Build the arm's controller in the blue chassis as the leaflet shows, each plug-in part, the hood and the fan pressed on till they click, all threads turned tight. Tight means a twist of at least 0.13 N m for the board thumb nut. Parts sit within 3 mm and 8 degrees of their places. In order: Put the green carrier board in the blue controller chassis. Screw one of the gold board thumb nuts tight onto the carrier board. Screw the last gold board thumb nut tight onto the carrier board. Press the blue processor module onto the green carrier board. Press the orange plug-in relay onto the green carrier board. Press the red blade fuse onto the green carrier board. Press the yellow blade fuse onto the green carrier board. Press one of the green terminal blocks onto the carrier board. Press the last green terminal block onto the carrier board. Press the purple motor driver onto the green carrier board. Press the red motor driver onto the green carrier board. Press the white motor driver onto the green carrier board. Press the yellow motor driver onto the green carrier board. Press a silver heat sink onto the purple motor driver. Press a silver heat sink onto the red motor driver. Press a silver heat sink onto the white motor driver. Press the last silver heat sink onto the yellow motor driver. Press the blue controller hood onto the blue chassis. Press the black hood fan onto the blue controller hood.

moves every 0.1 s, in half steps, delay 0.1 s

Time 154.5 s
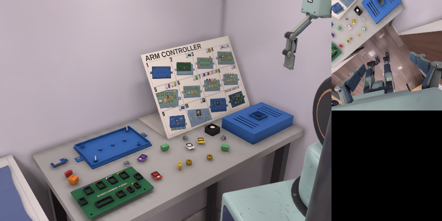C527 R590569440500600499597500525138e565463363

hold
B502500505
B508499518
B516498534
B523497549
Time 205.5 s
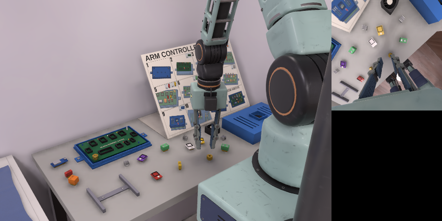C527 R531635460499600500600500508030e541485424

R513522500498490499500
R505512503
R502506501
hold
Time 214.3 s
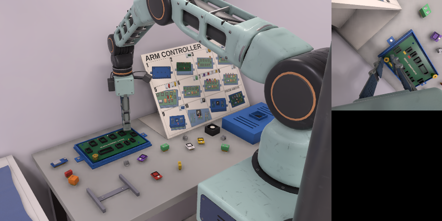C527 R465641502500600499531499405026e504529436

R499500502500402500500
R499500502500394500500
R500500500500394500500e525500513
R501502498500396500500
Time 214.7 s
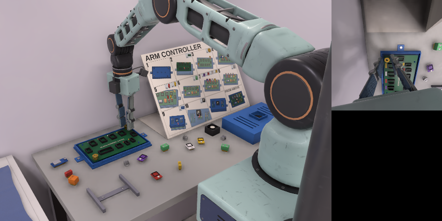C527 R465641502500600499589499454026e508529438

R502500501500394500500
R500500500500394500500
R500500500500396500500
R503502499500394500500
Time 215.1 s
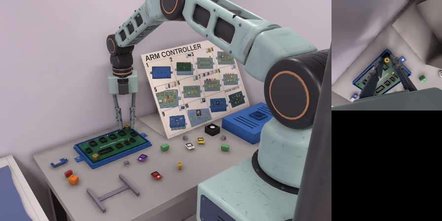C527 R465641502500600499598500522026e511529440

R500500500500394500500
R500500500500396500500
R500500500500394500500
R502500501500394500500
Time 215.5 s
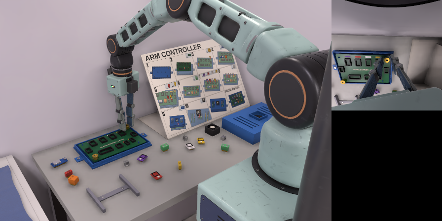C527 R465641502500600499543501590026e516530443

R500500500500396500500
R500502500500394500500
R500502500500418500500
R500500500500460500500
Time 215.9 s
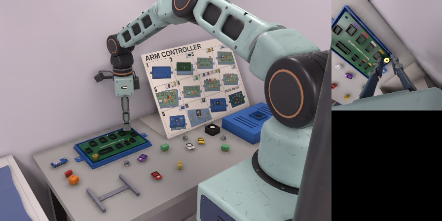C527 R465641502500600499477501597026e518531444

R500500500
hold
R500500500500502500473
hold
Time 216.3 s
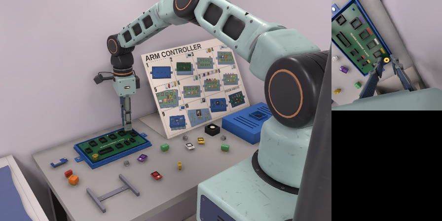C527 R465641502500600499468501595025e519532445

hold
R500500500
hold
hold
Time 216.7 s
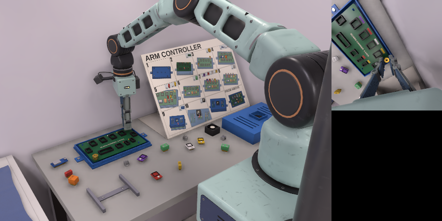C527 R465641502500600499468501595017e519532445

R500500500500524500500
R500500500500568500500
R500500500500598500500e491496496
R500500500498608499500
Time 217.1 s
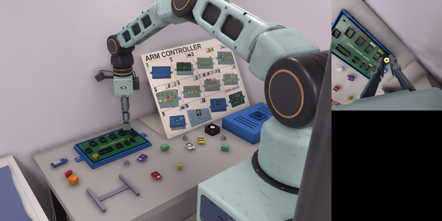C527 R465641502500600499511501599017e517531444

R500500500498610499500
R500500500500610500500
R500500500500608500500
R500498500500608500500
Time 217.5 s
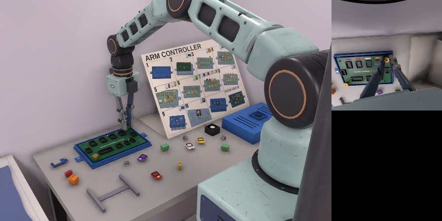C527 R465641502500600499581501558017e514530442

R500498500500608500500
R500498500500610500500
R500498500500608500500
R500498500500608500500
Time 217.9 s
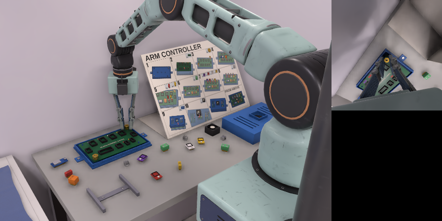C527 R465641502500600499598500479017e510529439

R500498500500608500500
R500498500500608500500
R500498500500608500500
R500498500500610500500
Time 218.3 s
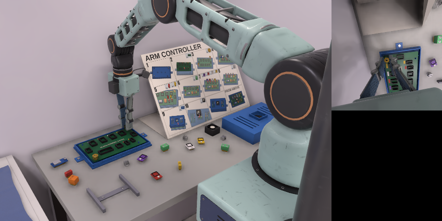C527 R465642502500600499552499414017e505529436

R500498500500586500510
R500498500500542500509
hold
hold
